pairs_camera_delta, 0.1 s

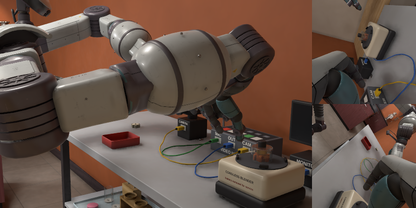R 181 67 951, 34 84 42, -54 -19 82, 30, tips 22 23 154, 22 93 155, 9 54 92. L 148 24 1320, 55 72 43, -54 -9 84, 22, tips 21 -29 153, 22 -88 155, 8 -54 92. Base. Camera 462, 0 -98 -19

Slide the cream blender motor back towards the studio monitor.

done
